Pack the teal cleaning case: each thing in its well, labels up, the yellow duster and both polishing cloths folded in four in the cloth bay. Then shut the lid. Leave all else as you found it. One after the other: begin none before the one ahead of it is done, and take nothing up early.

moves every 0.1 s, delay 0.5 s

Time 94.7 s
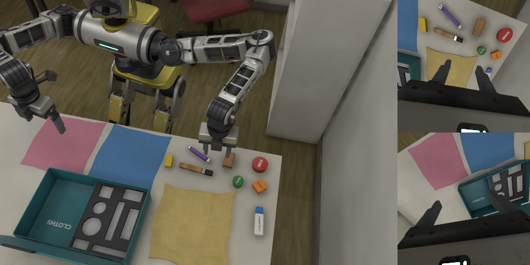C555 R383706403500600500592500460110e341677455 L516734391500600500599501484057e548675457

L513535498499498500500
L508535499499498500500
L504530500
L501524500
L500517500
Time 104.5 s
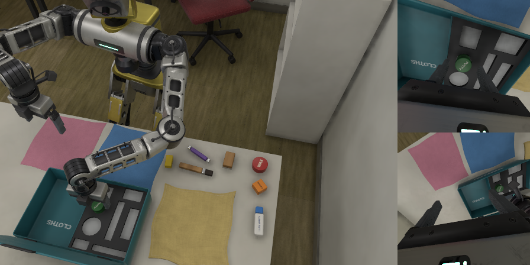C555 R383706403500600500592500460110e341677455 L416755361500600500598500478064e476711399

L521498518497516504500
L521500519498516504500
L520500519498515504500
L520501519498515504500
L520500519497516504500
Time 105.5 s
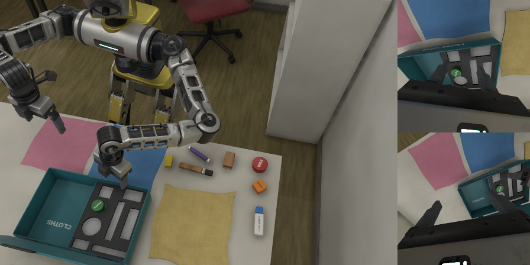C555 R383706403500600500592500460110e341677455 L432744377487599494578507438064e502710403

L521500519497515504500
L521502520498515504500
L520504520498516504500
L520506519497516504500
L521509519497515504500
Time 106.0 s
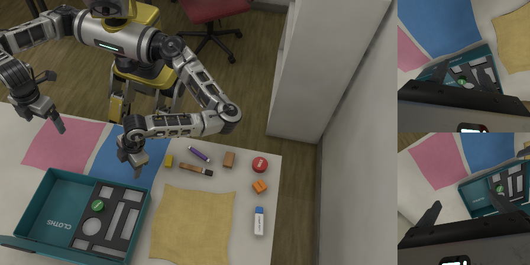C555 R383706403500600500592500460110e341677455 L443744387477597494556508418064e520710412

L521512520497515504500
L521514520498516504500
L521516520498516504500
L521518519497515504500
L520521519497515504500
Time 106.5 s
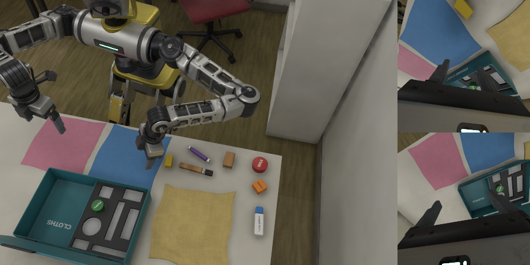C555 R383706403500600500592500460110e341677455 L455746398468595497528506404064e538704429

L518524517498514503500
L513525512498510502500
L507524507499505501500
L503519503
L501513501
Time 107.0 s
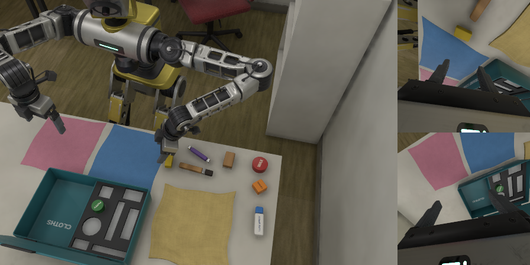C555 R383706403500600500592500460110e341677455 L466755409461592502499502400064e548692445

L500507500500500500500
hold
hold
hold
L500505500
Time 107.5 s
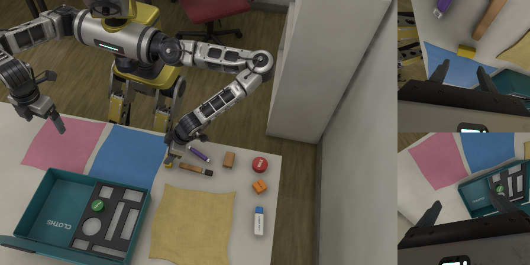C555 R383706403500600500592500460110e341677455 L470766412459591505490500401064e548690447

L500511499
L500517499
L500520499
L500517499
L500512499499501500500
L500506499
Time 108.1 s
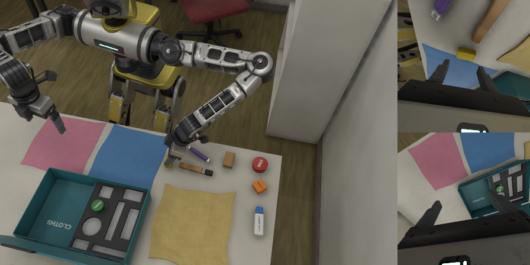C555 R383706403500600500592500460110e341677455 L470769412459591505490500401064e548691446

L500502500
hold
hold
L500500500500499499495
L500501500
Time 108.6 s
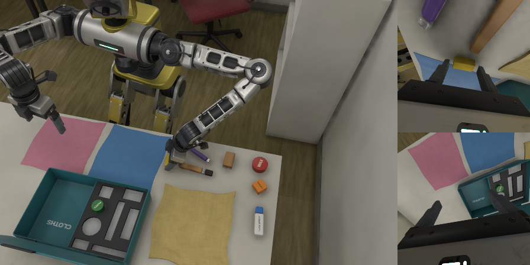C555 R383706403500600500592500460110e341677455 L470777412459591504489500401064e547694444

L500501500500499500495
hold
L500500500501500500495
hold
L500499500500500500495
hold
L500500500
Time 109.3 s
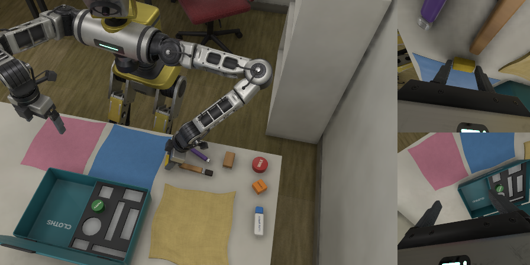C555 R383706403500600500592500460110e341677455 L470777412460591504490500400054e547695444

hold
L500500500500500500495
L500499500
L500495500
L500489500
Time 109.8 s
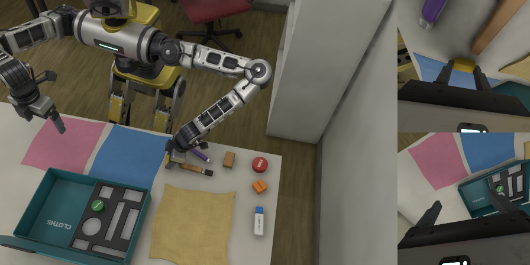C555 R383706403500600500592500460110e341677455 L470777412460591504490500400047e547695443

L500481500
L500474500
L498468498500499500500
L496464496500498500500e503497508
L493462493500497500500
L491462489500495500500
L485470482501491500500
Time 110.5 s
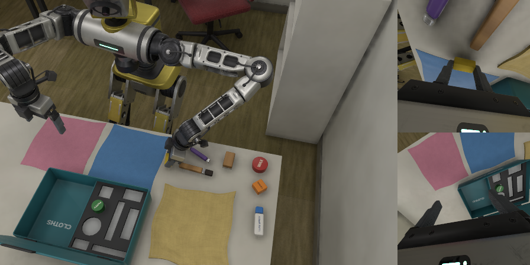C555 R383706403500600500592500460110e341677455 L470771412460592504490500400047e548692446

L480478475500487500500
L476488471500485501500
L475496469500484501500
L474500468500484500500
L474500467499484500500
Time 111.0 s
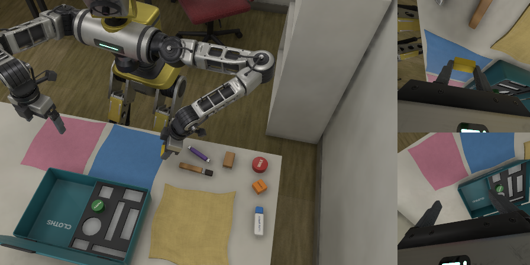C555 R383706403500600500592500460110e341677455 L467754409460592502495500400047e548691448

L474500468499484500500
L474500468499484500500
L475501468500484500500
L475501469500484500500
L475500469499484500500e470508477
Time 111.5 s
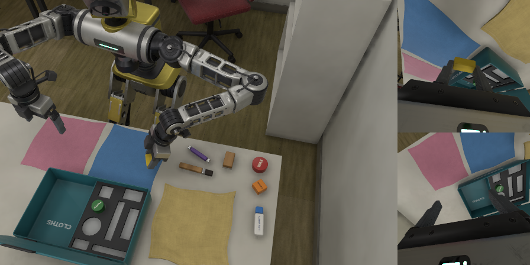C555 R383706403500600500592500460110e341677455 L454748392461592491524501403047e538704428

L475500469499484500500e468505478
L475500468499484500500
L475501469500484500500
L475500469500484500500
L476500469499484500500
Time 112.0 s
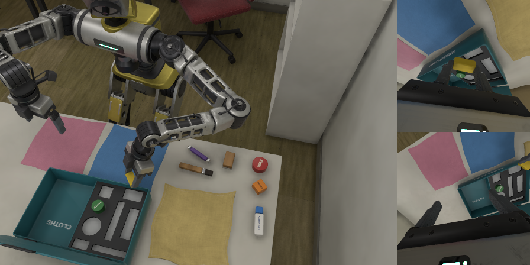C555 R383706403500600500592500460110e341677455 L441748377465592481549501413047e525711417

L476500469499484500500
L476501469499484500500
L475501469499484500500
L475500469499484500500
L476500469499484500500
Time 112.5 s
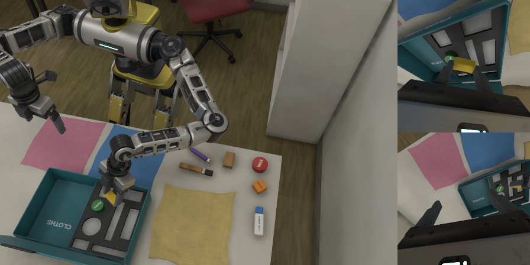C555 R383706403500600500592500460110e341677455 L427748358473592470574500433047e503714404

L477501470499485501500
L481505475499487501500
L485510480500490500500
L491515487500494500500
L495519493499497500500
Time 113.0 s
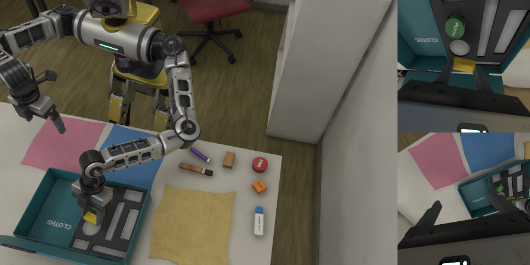C555 R383706403500600500592500460110e341677455 L415748344482592464589500455047e485713400

L499518497
L500513499
L500506500
hold
L500500500
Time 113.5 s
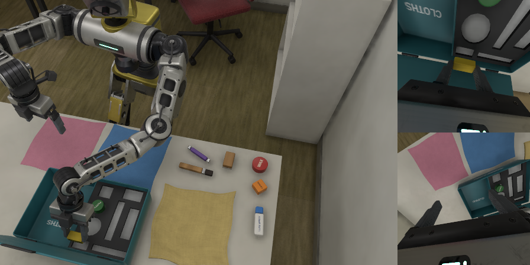C555 R383706403500600500592500460110e341677455 L406753331491592461597500476047e464711401

hold
L500501500
L500503500501499501500
L500507500
L500508500
L500508499500499500500
L500507499
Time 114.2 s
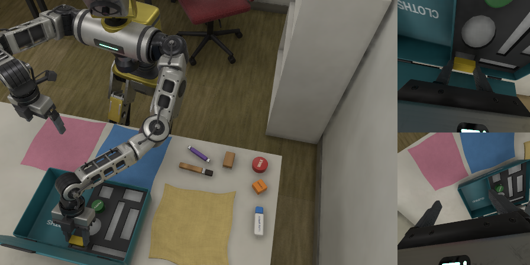C555 R383706403500600500592500460110e341677455 L405758331491591460597500476047e464713401

L500507500e501499500
hold
hold
hold
L500500500500500500514
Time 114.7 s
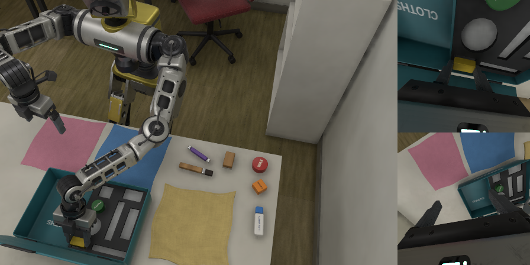C555 R383706403500600500592500460110e341677455 L405762331491592461598501478047e463714402

L500500500500500500509
hold
hold
hold
hold
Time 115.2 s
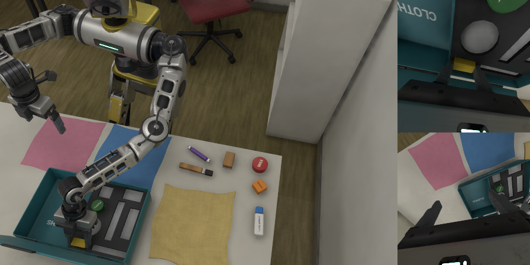C555 R383706403500600500592500460110e340676455 L405763331490592461598501478049e463714402

L500495502
L501489504
L502481505
L503475507
L503469511
L507467515501499500500
L515472520502496500500
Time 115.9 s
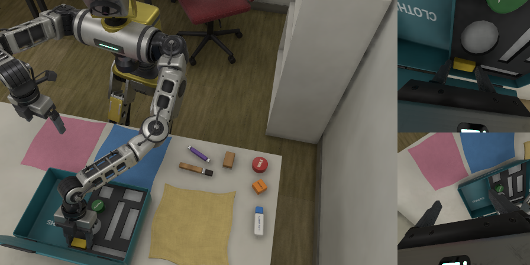C555 R383706403500600500592500460110e340676455 L405762331491592461598501478056e464714401

L523481524503492501500
L529492527504490501500
L532499528505490501500
L533501529505489501500e534504503
L533501529505489501500
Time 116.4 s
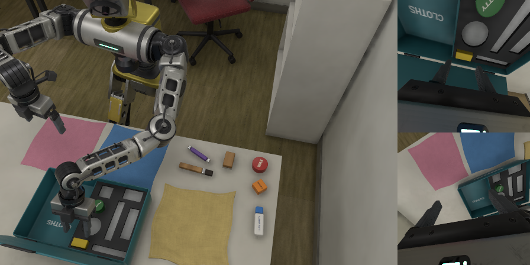C555 R383706403500600500592500460110e340676455 L408747337491592461598501479056e473710399

L532501529505489501500
L532502528505489501500
L533502528505488501500
L533502529505489501500
L532501529505489501500e533499512
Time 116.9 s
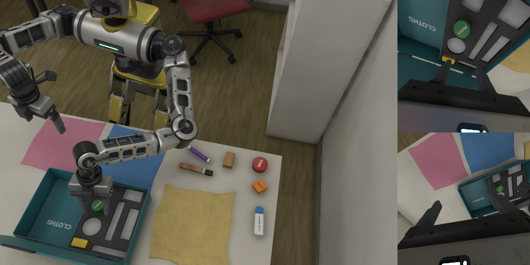C555 R383706403500600500592500460110e340677455 L423743352495594466600504497056e490712401

L532501529505489501500e535491513
L532501529505489501500e535490515
L532502529505489501500e533493517
L532502529505488501500
L532502529505488502500
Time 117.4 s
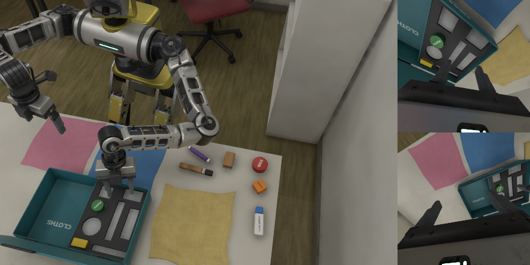C555 R383706403500600500592500460110e340677455 L441743367499596472598506517056e507714406

L532502528505489502500
L532503529505489501500
L531505529505489501500
L531508528505489501500
L531511527505490501500
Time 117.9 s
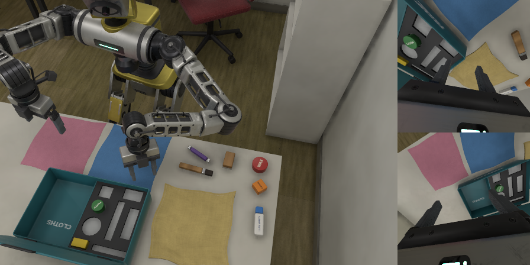C555 R383706403500600500592500460110e341677455 L457744382502598480593506537056e525710415

L530513527504490501500
L529514527504490501500
L529516526504490502500
L529517526504490502500
L528517526504490501500
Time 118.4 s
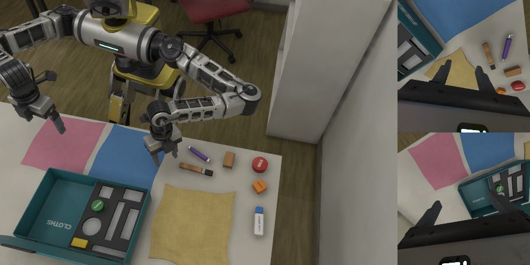C555 R383706403500600500592500460110e341677455 L473746396502599487584505554056e538704428

L526519524504491501500
L523521521503492501500
L517523515502495501500
L509523508502497500500
L504519503
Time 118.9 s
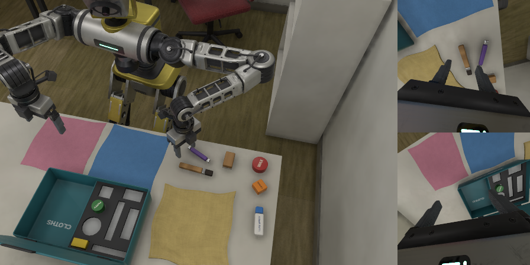C555 R383706403500600500592500460110e341677455 L490755411501600495571503570056e550686454

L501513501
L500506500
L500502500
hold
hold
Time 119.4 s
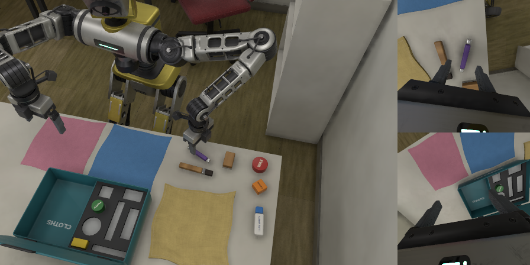C555 R383706403500600500592500460110e341677455 L499766419500600500563500577056e550680459

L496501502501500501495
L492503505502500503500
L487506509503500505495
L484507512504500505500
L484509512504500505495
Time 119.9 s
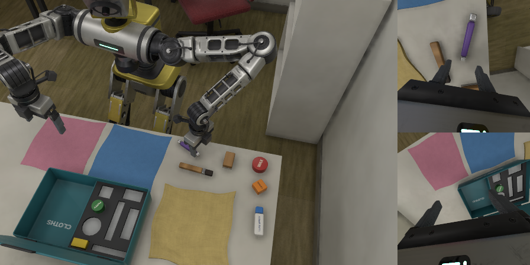C555 R383706403500600500592500460110e341677455 L499769420500600500563500577056e550681458

L485511511504500505500
L490512507503500504495
L494513504
L498512502
L499509501
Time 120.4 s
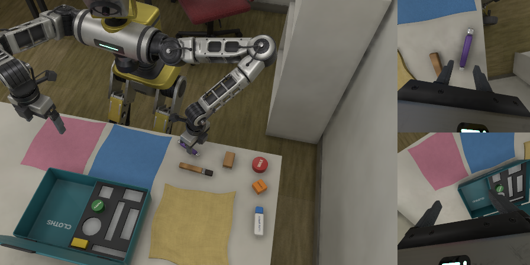C555 R383706403500600500592500460110e341677455 L492772424493600506563500577041e549683456

L500505499
hold
L500500500500500500497
hold
hold
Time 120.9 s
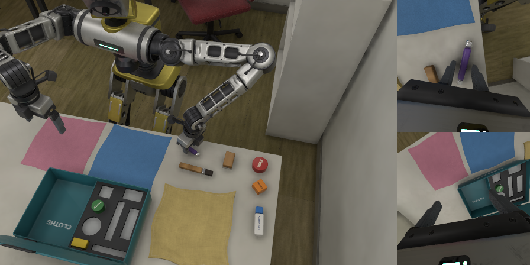C555 R383706403500600500592500460110e341677455 L489778426489599509563500577036e549686452

hold
L500500500500500500495
hold
L500500500500500500495
hold
L500500500500500500495
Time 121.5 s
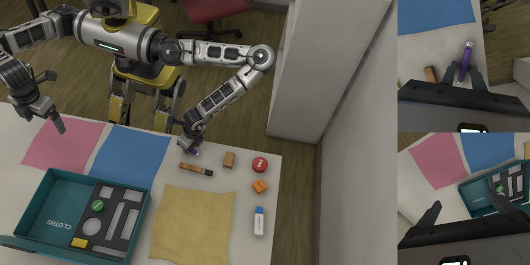C555 R383706403500600500592500460110e341677455 L489778426489599508563500577033e549686451

hold
L500500500500500500495
hold
L500500500500500500495
hold
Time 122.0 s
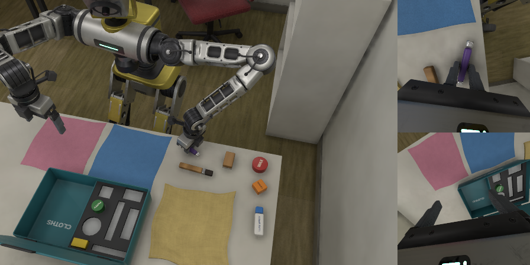C555 R383706403500600500592500460110e341677455 L489778426489599508563500577018e549686451

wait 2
L501495499
L501489497
L501482494
L499477491500499501500
L494475484499498501500
L489476476498497501500
